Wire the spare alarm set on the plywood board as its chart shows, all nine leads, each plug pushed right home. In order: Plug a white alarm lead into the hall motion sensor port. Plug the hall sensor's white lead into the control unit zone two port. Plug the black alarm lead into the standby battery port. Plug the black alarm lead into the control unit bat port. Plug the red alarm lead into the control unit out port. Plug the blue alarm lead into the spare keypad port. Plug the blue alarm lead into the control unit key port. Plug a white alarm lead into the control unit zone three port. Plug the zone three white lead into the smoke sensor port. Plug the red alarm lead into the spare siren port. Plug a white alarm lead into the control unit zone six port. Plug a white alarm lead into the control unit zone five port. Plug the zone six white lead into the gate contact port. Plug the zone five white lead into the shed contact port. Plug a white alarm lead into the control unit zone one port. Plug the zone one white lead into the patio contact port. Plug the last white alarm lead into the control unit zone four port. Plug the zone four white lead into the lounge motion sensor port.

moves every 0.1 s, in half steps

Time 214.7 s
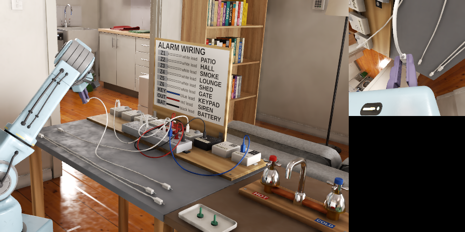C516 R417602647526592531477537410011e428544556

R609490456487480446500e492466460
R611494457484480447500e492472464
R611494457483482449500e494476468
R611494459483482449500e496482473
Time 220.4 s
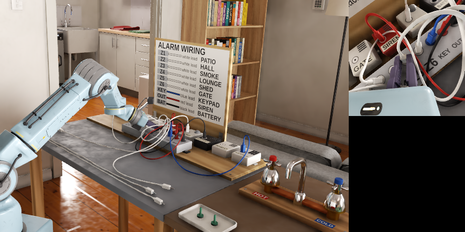C516 R490625642584550522525500403011e440559561

R502496501
hold
hold
R502496501500500500510
R502496501501500498506
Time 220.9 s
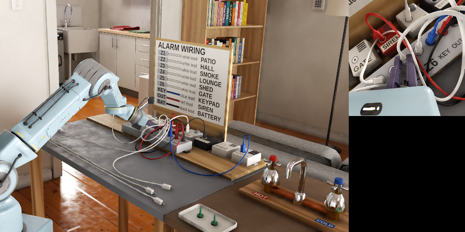C516 R490625642583551521525499403011e440559561

hold
hold
R496500500
R490498494
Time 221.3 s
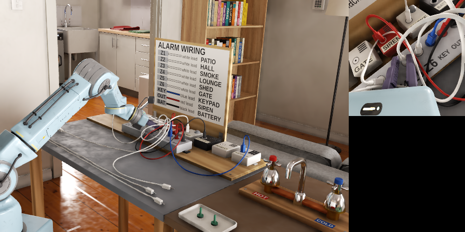C516 R490625642584550521525500403017e440558561

R482490491
R473480490
R465466492
R461448490
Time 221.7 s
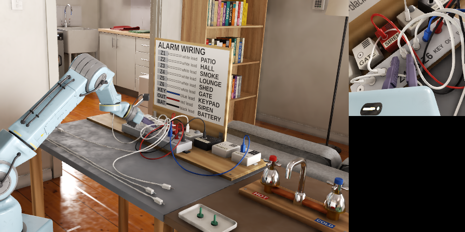C516 R484620641584550522525500403017e436553559

R459434490498502506500e476460475
R452428493498504515500e477462473
R449440498493508529500e480474483
R445460505489514543500e487492501
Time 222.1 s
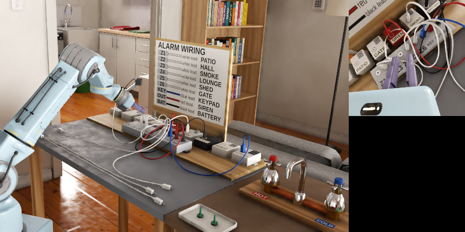C516 R474606639578560518522500402017e431545554

R444482510486518552500e495512518
R443492511483518556500e498524532
R443498511482520555500e496536543
R442502513483522553500
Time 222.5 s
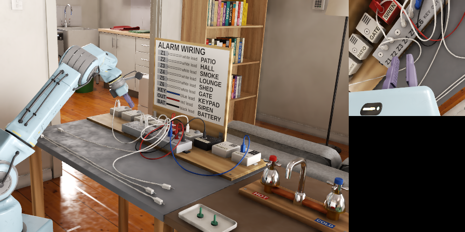C516 R462603641550587500509495401017e430550560

R436504514486524552500
R429504514488528552500
R416506520494532551500
R405508523498534548500
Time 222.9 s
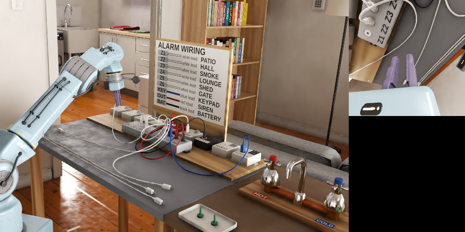C516 R446603645512598486492487401017e427559571

R395508523504538545500
R387510525509542541500e515510498
R384512526512544536500e526500486
R386514527513542532500e527494479
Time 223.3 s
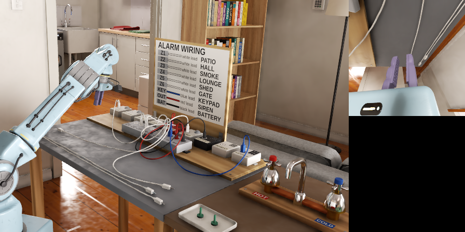C516 R422605650477597494467487406017e429562572

R388518526515540529500e528494478
R393532527519540526500
R397544524519538522500
R408558522522532514500
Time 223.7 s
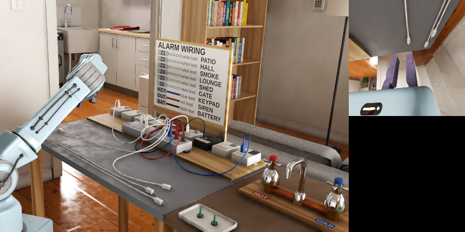C516 R398611656461591515444489418017e434561568

R422568519523526505500
R446560513519518500500
R464544508515512498500
R483524504
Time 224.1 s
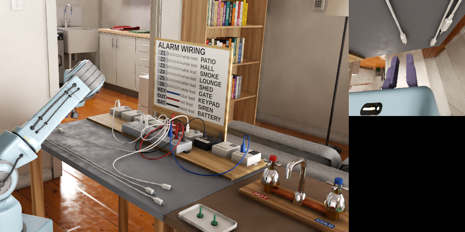C516 R385624659462587532433499425017e433561568

hold
hold
hold
R496516502
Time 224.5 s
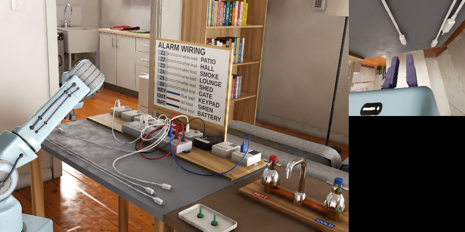C516 R385625659463587534433500426017e433560568

R492532505500498500500
R491542506500496500500
R491544506
R495542504
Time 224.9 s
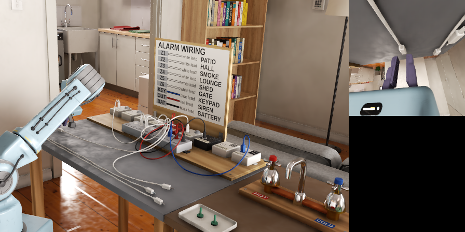C516 R383634660462587533434500425017e433565571

R499536502
R500524500
R500514500
hold
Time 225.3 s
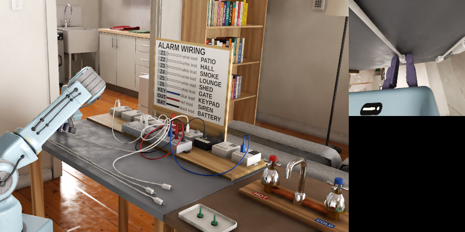C516 R383638660462586533434500425017e433567573

R500504500
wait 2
R500504500500500500483
R500502500
Re504506500
hold
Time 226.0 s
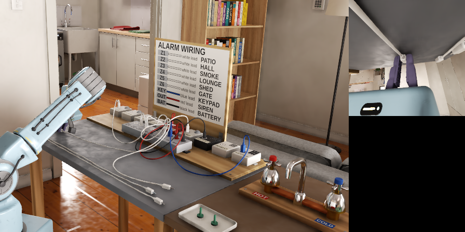C516 R383638660462586533434500425011e434567573

hold
R502480501
R504456500499498497500
R519436500500496488500
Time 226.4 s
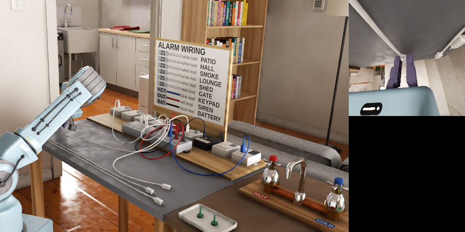C516 R383634660463587533435500424011e433566572

R535432501501492479500
R552430504503488469500
R567434507503486462500
R581440507503482454500
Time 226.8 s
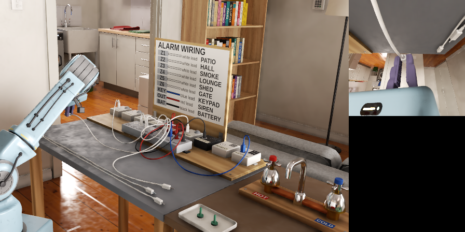C516 R394619661480592532443516419011e428556568

R591450506502480449500
R597462507498478444500e474482500
R601472510495478445500
R605484510492478445500
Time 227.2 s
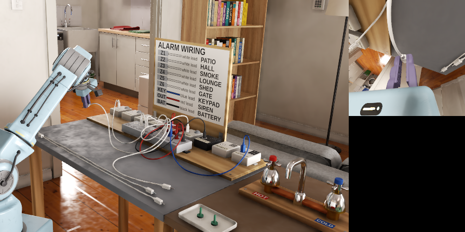C516 R415610663512595530467533412011e422551567

R603486509490478444500
R602490511489478443500
R605494510488478445500
R607498511485480445500
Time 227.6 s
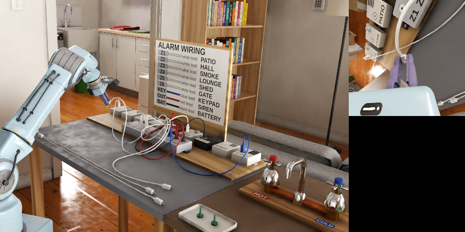C516 R437608665544585528496533406011e418552570

R607500514483482444500
R607504518481482445500e500538531
R608510524478484446500e504552538
R602524534480488454500
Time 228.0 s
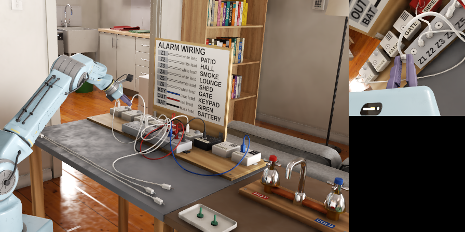C516 R461608669571566524518515403011e418560576

R589534542483492463500
R570536540487494473500
R546528532491494480500
R523514517
